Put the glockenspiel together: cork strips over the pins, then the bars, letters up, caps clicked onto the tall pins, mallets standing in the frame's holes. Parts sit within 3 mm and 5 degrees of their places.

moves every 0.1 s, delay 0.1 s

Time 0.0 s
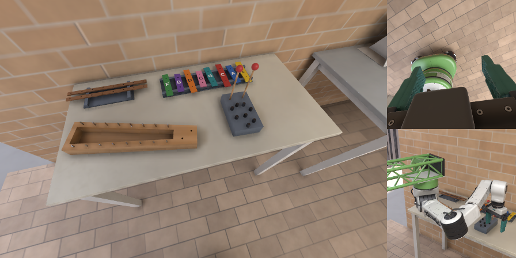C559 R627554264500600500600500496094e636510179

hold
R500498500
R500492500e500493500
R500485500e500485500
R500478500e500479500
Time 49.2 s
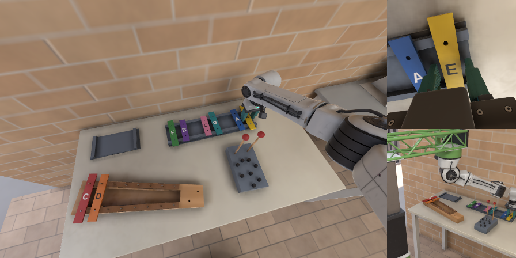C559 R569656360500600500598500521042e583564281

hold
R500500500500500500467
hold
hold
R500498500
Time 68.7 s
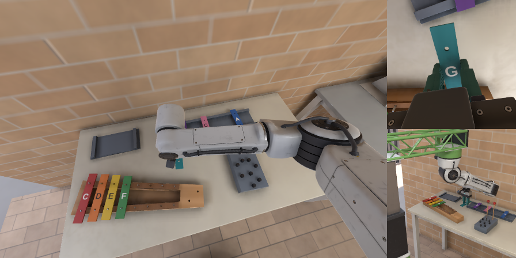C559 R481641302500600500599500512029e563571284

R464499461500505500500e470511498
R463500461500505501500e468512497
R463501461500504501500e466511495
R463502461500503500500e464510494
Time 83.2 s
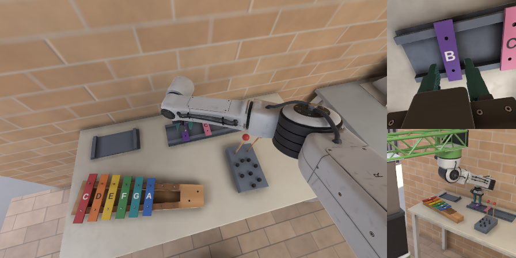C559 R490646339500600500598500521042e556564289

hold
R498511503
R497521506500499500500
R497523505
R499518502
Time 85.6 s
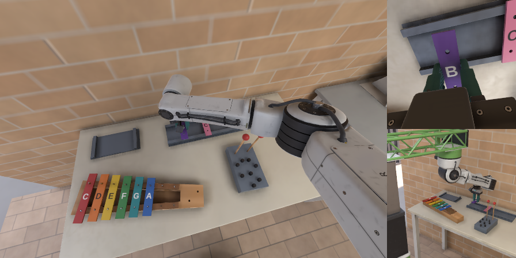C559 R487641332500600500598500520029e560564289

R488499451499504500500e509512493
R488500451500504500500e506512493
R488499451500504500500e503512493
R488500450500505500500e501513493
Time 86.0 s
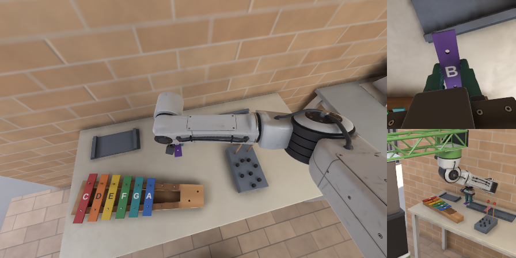C559 R482641311500600500599500513029e563569286

R488500450499505500500e498514493
R488501450499505500500e495515492
R488501451500505500500e493515492
R488502451500504500500e490516492
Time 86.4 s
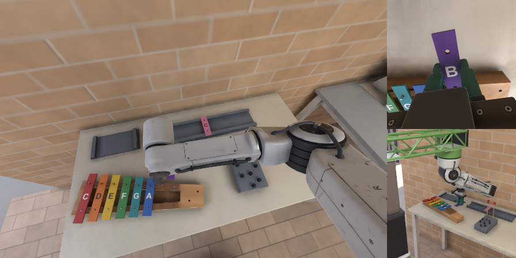C559 R477641290500600500600500506029e562575282

R488503452e488516492
R490503456500502500500e488514492
R491503464500502500500
R495502479
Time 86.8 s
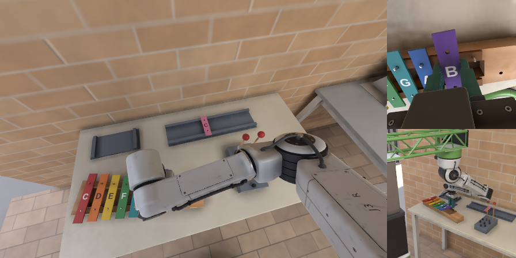C559 R472642270500600500600500502029e557581279

hold
hold
hold
hold
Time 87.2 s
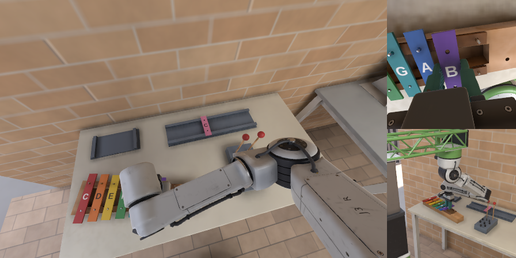C559 R471642267500600500600500501029e556582278

hold
R500499501
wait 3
R500502499
R500505499
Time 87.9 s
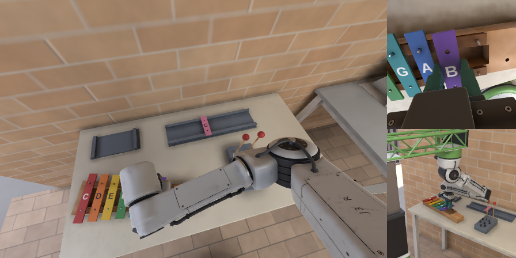C559 R471642267500600500600500501029e556582278

R500508500
R500510500
R501510499
R501510499
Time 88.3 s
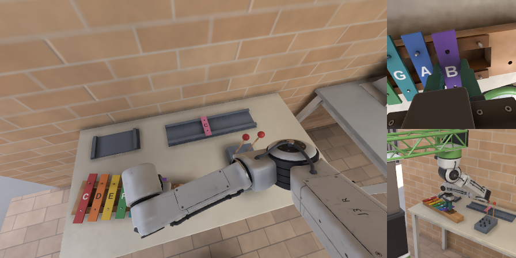C559 R471646267500600500600500501029e557583277

R500506500
hold
hold
R500500500500500500510
R500500500500500500507
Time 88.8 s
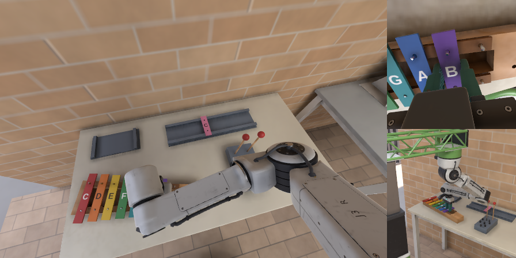C559 R471648267500600500600500502029e556584276

hold
hold
hold
hold
R500497500
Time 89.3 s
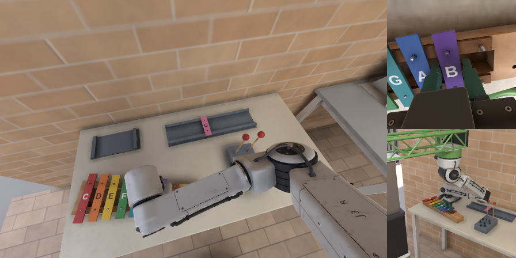C559 R471648267500600500600500502036e556584276

R500487500
R501477502500500500506e501490508
R508477513500499500500e508485510
R515484526500498500500e517484509
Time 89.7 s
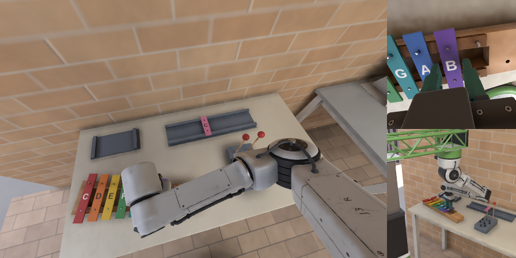C559 R473641269500600500600500502036e558580279

R521493537500498500500
R524501542500497500500
R526504544500497500500
R526504545500497500500e521485504
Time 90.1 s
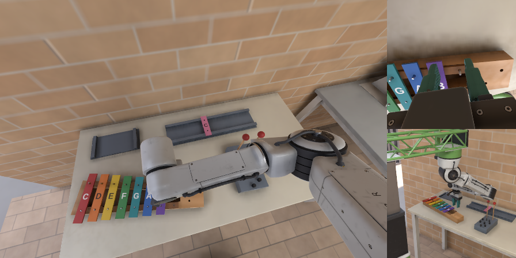C559 R482640286499600500600501506042e568575281

R526504545500496500500e517485504
R526504545500496499500e515486503
R526504545500497500500e512488503
R525504545500497500500e510489503
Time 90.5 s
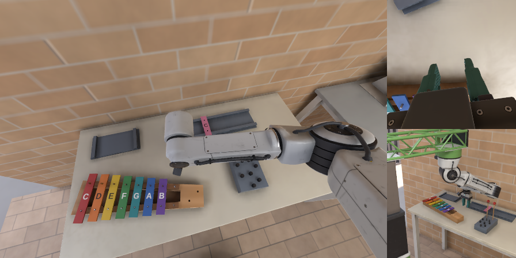C559 R493642306500600500599500511042e575569282

R526504544500497500500e507490503
R526504544500497500500e505490503
R526504545501497500500e502491504
R525504545501497500500e499491505
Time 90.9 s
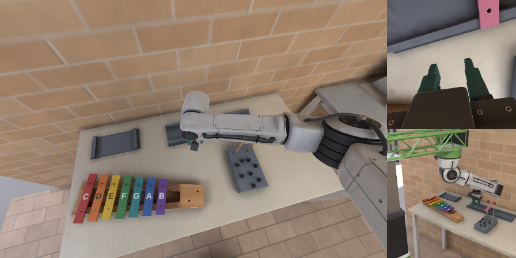C559 R505644325500600500599500516042e577565284

R525504544500497500500e495492506
R524503542500497500500e492493506
R519502533501497500500e492495505
R512502522
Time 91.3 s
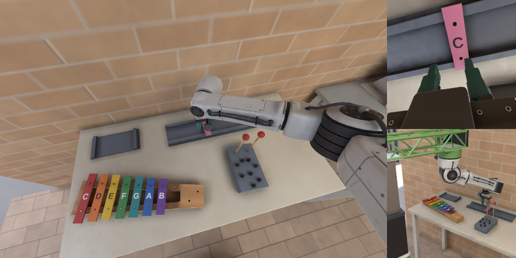C559 R514646343500600499598500520042e574562286

R506501511
hold
hold
hold
hold
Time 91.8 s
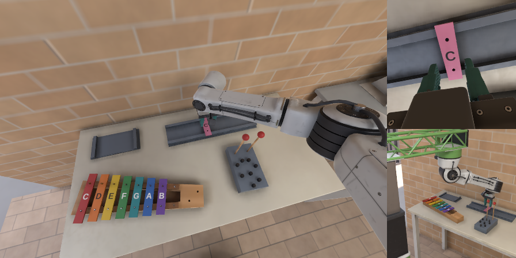C559 R516646346500600500598500521042e573562287

hold
hold
R500500499
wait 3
R499510504500499500500
R499521507
R499523505
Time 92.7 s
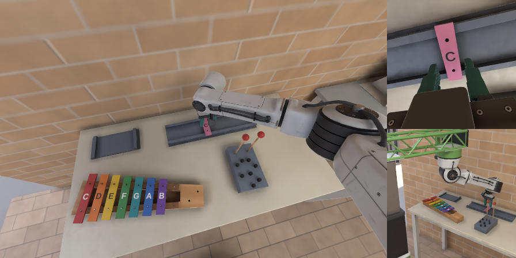C559 R515650347500600500598500522042e570564286

R500518502
R500510500
R500503500
hold
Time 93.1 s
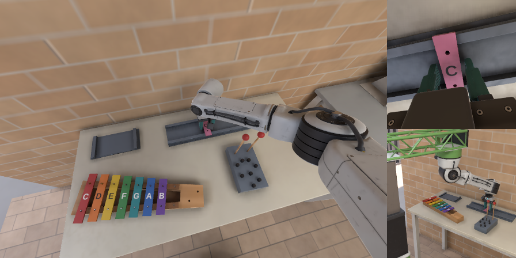C559 R515656347500600500598500522042e567567286

R500500500500500500460
R500500500500500500460
R500499500500500500460
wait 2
R500500500500500500463
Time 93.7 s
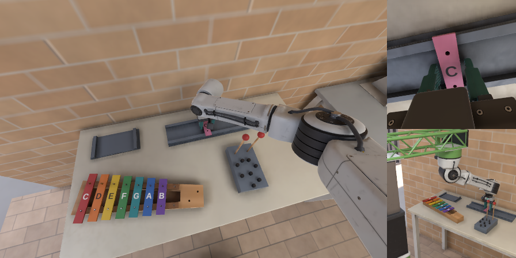C559 R515656347500600500598500522032e567567286

hold
hold
R500497499
R500486499e507491503
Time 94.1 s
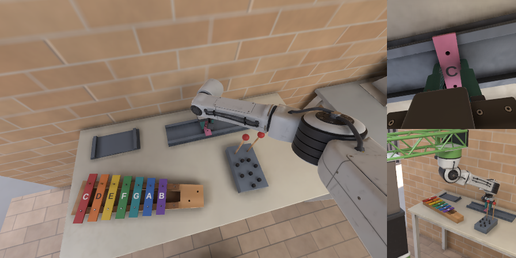C559 R515656347500600500598500522029e567567286

R500473499e512485505
R497465491e517484503
R492466480e519487500
R486478466499502500500e518495496
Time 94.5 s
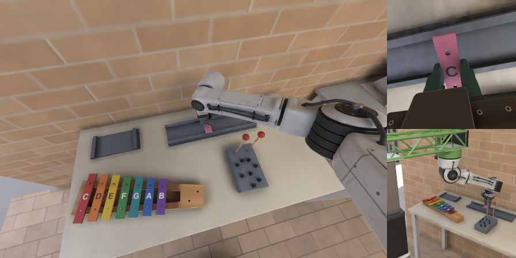C559 R514643343500600501598500522029e574560287

R481492455499504500500e515504493
R479499449500505500500e511510492
R479499448500504500500e508511492
R479500447499504500500e504512492
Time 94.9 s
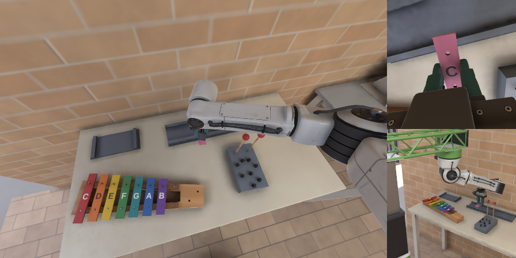C559 R505640323500600501599500516029e580563283

R478500447499504500500e500513493
R478500447499504500500e497514494
R478500448500504500500e494516494
R479500448500505500500e491517494
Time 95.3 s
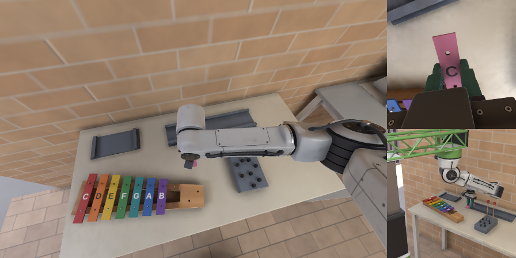C559 R496640300500600500600500509029e579569281

R479501448500505500500e488518494
R478502448499504500500e484518494
R479503449499503500500e481518494
R481503453500502500500e481517494
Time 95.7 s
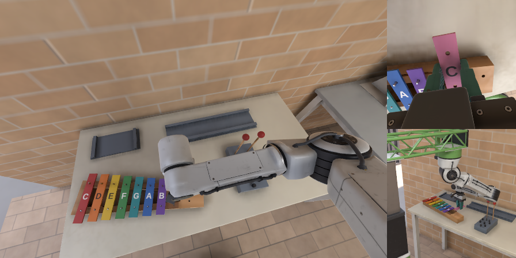C559 R487641278500600500600500503029e573577278

R484503461500502500500e483515494
R491501477
R497501492
R500500499
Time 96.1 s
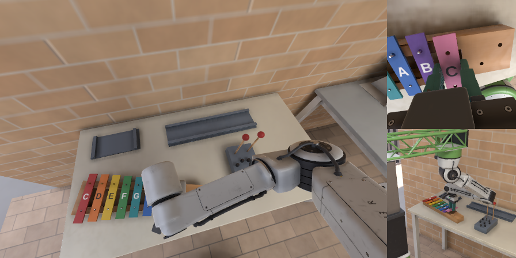C559 R483642267500600500600500501029e568582276

hold
hold
R500503501
R500506501
R500508500
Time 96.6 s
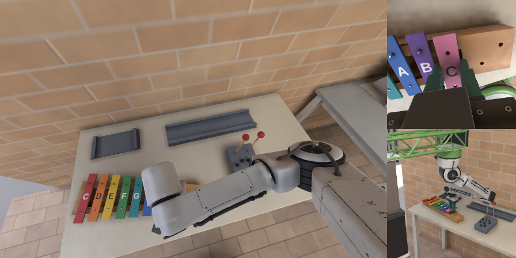C559 R483643267500600500600500501029e568582276

R500509500
R500510500
R501510500
hold
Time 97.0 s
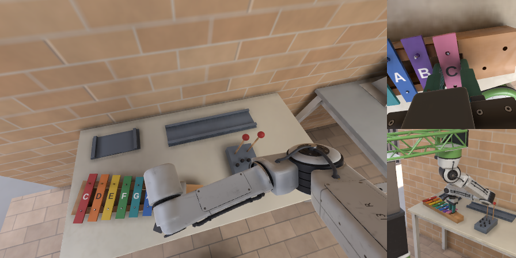C559 R483648267500600500600500501029e568584275

hold
R499500500
hold
R500500500500500500510
R500500499500500500507
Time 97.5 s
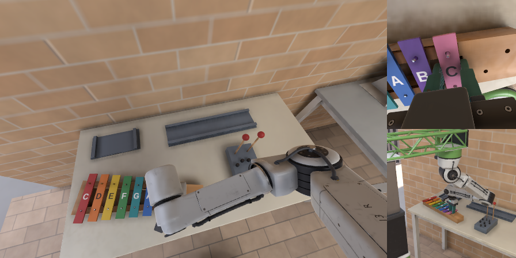C559 R483649267500600500600500501029e568584274

hold
hold
R500497500
R502486501
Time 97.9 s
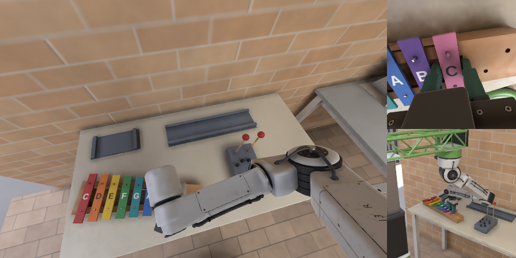C559 R483648267500600500600500501036e568584274

R506475502500500500487e506489507
R521478506e521486505
R538487510e538485497
R549495513e549485490
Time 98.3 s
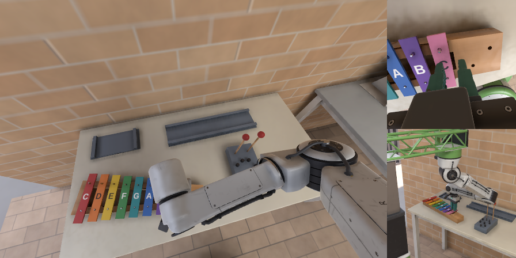C559 R492640270500600500600500501023e577578275

R552500513e551483486
R554502514e551481482
R554501514e549479479
R554501514e546478477
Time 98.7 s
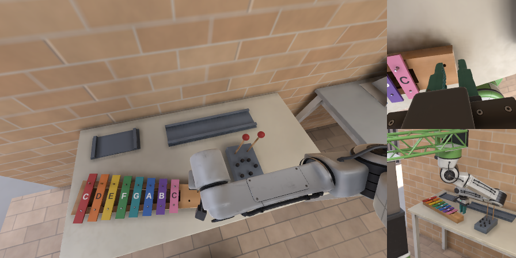C559 R514640276500600500600500501023e599571268

R554501514e543477476
R554501514e540475475
R554501514
R554501514
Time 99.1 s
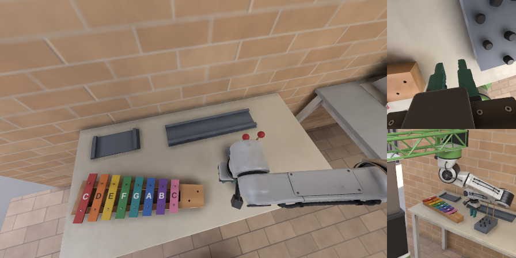C559 R538641282500600500600500501023e617560257

R551501514
R541500511
R529500507e512485488
R514500504
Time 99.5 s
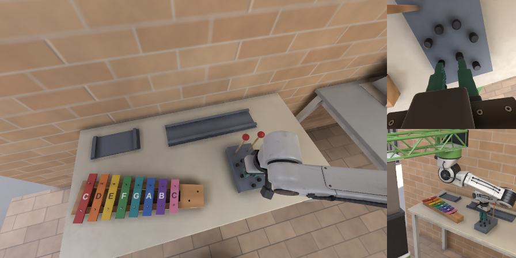C559 R555641287500600500600500501023e626553248

R505500502
R500500500
hold
R500501500
R500507500
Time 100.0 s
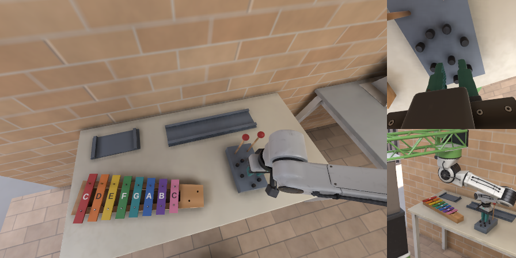C559 R557642287500600500600500501023e626552248

R500514501
R499516501
R500514500
R500508499
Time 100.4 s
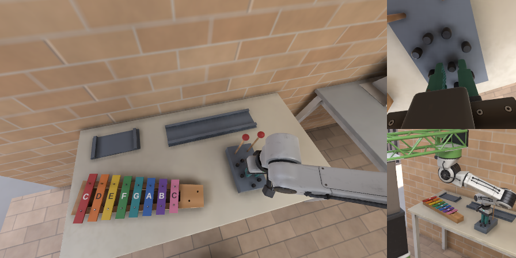C559 R557648287500600500600500501023e625556247

hold
hold
R500499500500500500477
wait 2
R500500500
hold
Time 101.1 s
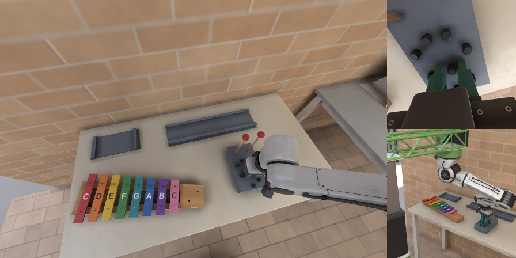C559 R557648287500600500600500501016e625557247

hold
hold
hold
R500498500
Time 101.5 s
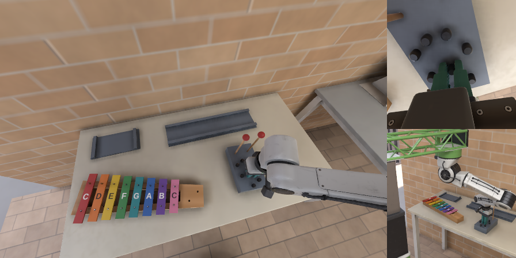C559 R557648287500600500600500501012e625557247

R499487500
R496477500
R480479499e494495514
R462488498e483506525
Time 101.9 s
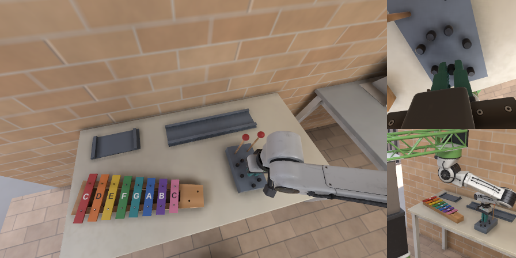C559 R553641287500600500600500501012e625554250

R451495497e473516531
R447499496e468521531
R446500496e464522530
R446501497e461520530
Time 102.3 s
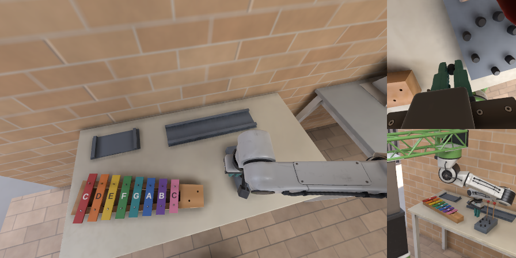C559 R534640286500600500600500501012e615559259

R446500497e458519528
R446501497e455518526
R446500496e454516523
R446500496e452515521
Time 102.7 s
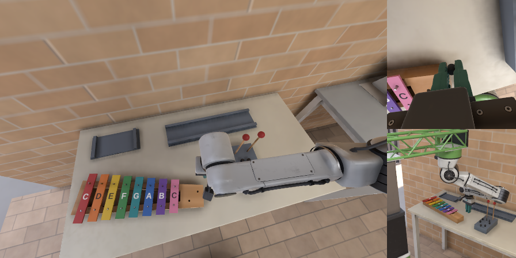C559 R508641284500600500600500501012e592569274

R446500497e451513518
R446500497e449511516
R446500497e449508513
R447500497e448506511
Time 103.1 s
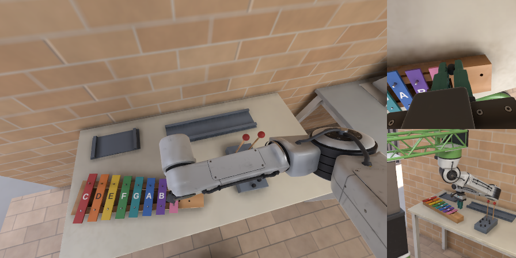C559 R485641283500600500600500501012e570574281

R446500497e448504508
R446500497e447502505
R446500497e448499503
R446500496e448498500
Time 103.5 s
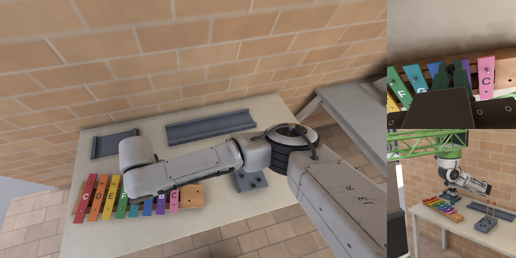C559 R461641281500600499600500501012e547575284

R446500496e447497497
R447500497e447494495
R447500498e447492492
R446500497e447490488
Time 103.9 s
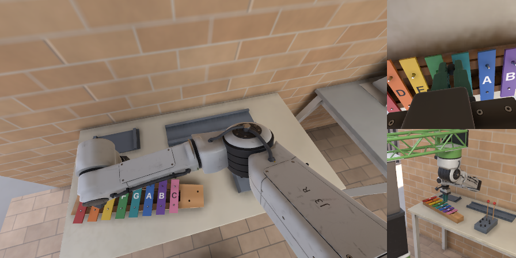C559 R438641280501600499600499501012e523572281

R446500497e446489484
R446499498e446487480
R447499498e445486475
R449499498e445485469
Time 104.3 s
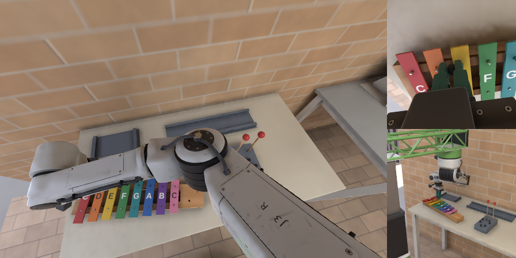C559 R415642278501600499600499501012e499567272

R459499499e455487470
R472499500e468490476
R486499501
R495499501
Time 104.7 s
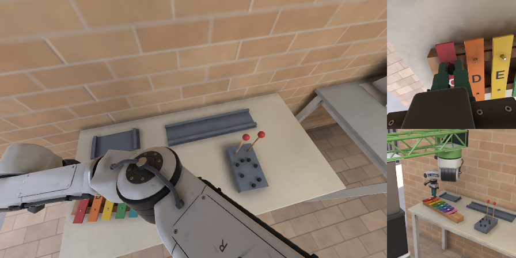C559 R402641277500600500600500501012e484562262

hold
hold
R501502499
R501504499
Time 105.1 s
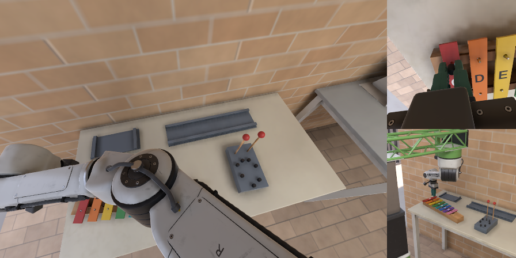C559 R402642277500600500600500501012e484562262

R501507499
R500509500
R500511500
R500510500
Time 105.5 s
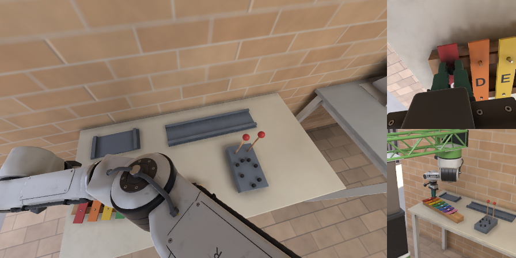C559 R402645277500600500600500501012e483564259

R501508500
hold
R501504500
R501500500
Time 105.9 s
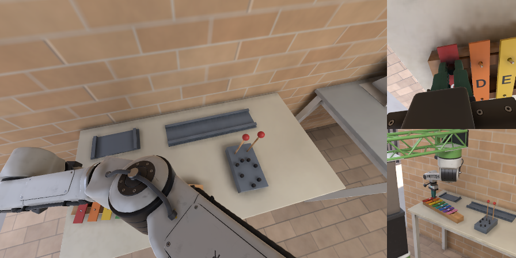C559 R402646277500600500600500501012e483564259

hold
hold
R500500500500500500510
hold
